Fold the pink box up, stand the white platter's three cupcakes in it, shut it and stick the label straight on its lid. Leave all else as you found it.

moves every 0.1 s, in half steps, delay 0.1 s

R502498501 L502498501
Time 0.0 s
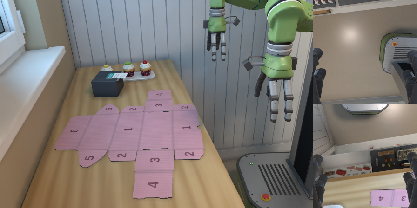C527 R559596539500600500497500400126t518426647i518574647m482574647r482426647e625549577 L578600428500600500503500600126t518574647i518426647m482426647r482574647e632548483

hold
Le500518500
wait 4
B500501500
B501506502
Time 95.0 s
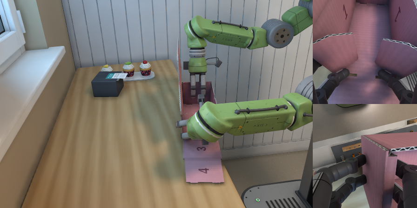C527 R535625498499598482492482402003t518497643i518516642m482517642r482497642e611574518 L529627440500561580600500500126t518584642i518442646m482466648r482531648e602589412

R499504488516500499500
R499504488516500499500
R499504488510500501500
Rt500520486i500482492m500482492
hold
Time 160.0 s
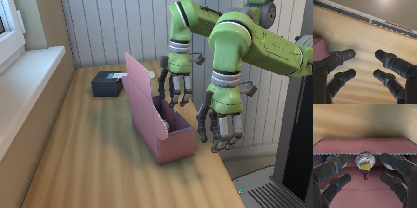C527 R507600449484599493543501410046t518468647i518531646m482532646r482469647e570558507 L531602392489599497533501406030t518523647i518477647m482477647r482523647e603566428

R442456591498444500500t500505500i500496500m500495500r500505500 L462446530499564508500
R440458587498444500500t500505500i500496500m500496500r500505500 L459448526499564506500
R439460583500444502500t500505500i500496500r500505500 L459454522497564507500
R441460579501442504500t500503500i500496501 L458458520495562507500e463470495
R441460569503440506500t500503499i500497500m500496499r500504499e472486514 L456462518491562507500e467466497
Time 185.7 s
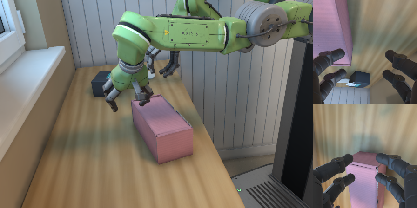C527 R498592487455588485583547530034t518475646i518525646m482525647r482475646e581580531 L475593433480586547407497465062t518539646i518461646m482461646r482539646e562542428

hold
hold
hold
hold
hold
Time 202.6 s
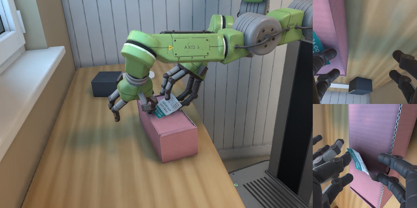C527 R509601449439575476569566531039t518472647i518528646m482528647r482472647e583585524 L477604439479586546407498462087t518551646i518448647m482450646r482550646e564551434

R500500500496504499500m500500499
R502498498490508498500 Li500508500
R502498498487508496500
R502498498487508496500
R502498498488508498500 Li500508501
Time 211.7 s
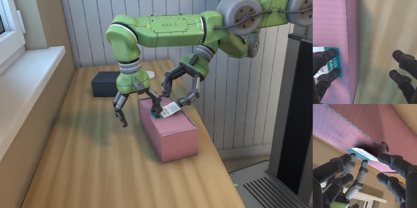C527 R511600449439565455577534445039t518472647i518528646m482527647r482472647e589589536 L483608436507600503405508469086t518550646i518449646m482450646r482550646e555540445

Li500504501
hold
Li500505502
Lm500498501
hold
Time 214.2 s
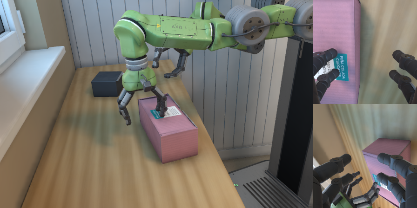C527 R502592486436566460573568496039t518472647i518528646m482527647r482472647e598589549 L487606434502600501405503469086t518551646i518449646m482449646r482550646e563549446

L519522505
L502520500
R498502498 L498506500
L502492500
L503480504i500502500m500502501
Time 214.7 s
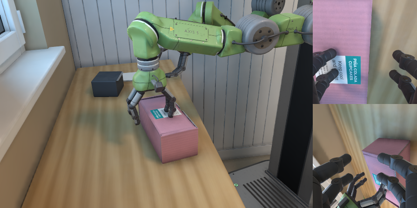C527 R503592486436565460573568496039t518472647i518528646m482527647r482472647e598589549 L492608436500600500405500470087t518551646i518448646m482448646r482550646e568555447

L498480516
L495490531
L496510525
L500524510
L502520500
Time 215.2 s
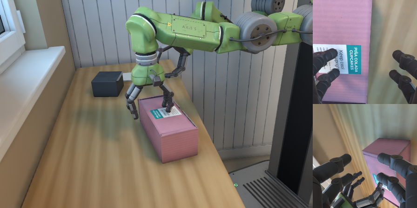C527 R503591486436565460573568496039t518472647i518528646m482527647r482472647e598589549 L491606440500600500405500470085t518550646i518449646m482449647r482550646e568553449

hold
L504492499m500501500
L508480501
L529478508499500504500
L551492517
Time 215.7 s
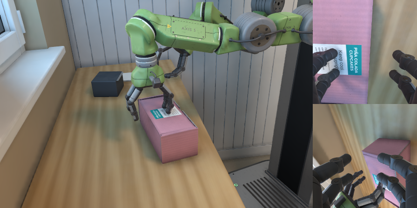C527 R502592486436566460573568496039t518472647i518528646m482527647r482472647e598589549 L492606440500600500405500469085t518551646i518450646m482449647r482550646e568553449

L543512514
L519524505
L504520499500500500500
hold
L500492500
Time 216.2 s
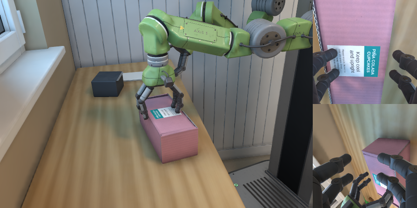C527 R503591486436565460573568496039t518472647i518528646m482527647r482472647e598589549 L498608442498600500405498469086t518551646i518449646m482449646r482550646e575559451

L502478498
L507476483
L514492470
L511514476
L505526491
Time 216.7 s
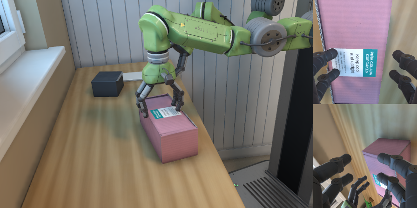C527 R503592486436565460573568496039t518472647i518528646m482527647r482472647e598589549 L499605438498600500405498469085t518551646i518450646m482449646r482550646e576558449

L502520500
L502504502
L502490502
L504472499500500502500
L509450491502500510500e513494494
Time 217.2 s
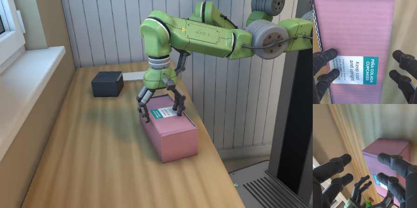C527 R503592486436566460573568496039t518472647i518528646m482527647r482472647e598589549 L500607438499600500405499469085t518551646i518450646m482449646r482550646e576559449

L517440477504500516500e526502486
Re497504496 L531440453505500519500e539506476
L546448430507498517500e548508466
L552456417507498517500
L552458415507498517500
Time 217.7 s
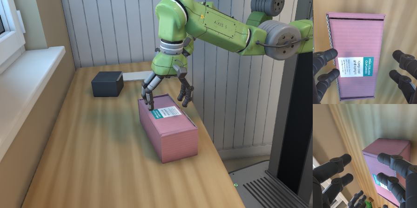C527 R503592486436565460573568496039t518472647i518528646m482527647r482472647e598589549 L505594429486599504406487469085t518551646i518450646m482449647r482550646e584559445

L552460417507498517500
L549460424506498515500
L531474453503500510500
L513490482
L502500500500500500500
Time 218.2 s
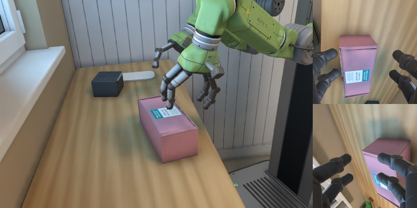C527 R503592486436565460573568496039t518472647i518528646m482527647r482472647e598589549 L516584410471595509409476467085t518551646i518450646m482449647r482550646e595560436

hold
hold
L502498502
R504498501
hold
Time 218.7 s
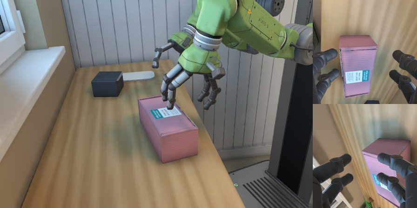C527 R502592486436566460573568496039t518472647i518528646m482527647r482472647e598589549 L516584410471595509409476467085t518551646i518450646m482449647r482550646e595560436

R502498502
hold
hold
hold
hold
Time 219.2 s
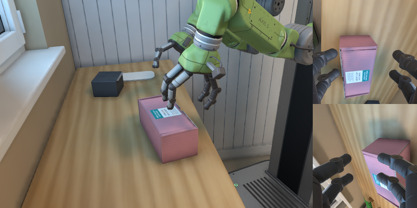C527 R503592486436566460573568496039t518472647i518528646m482527647r482472647e598589549 L516584410472595509409476467085t518551646i518450646m482449647r482550646e595560436

hold
hold
hold
hold
hold
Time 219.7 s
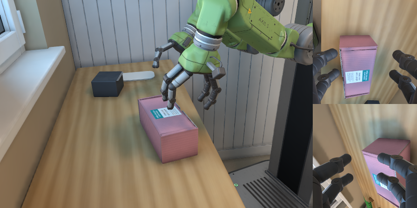C527 R503591486436566460573568496039t518472647i518528646m482527647r482472647e598589549 L516584410472595509409476467085t518551646i518450646m482449647r482550646e595560436

done
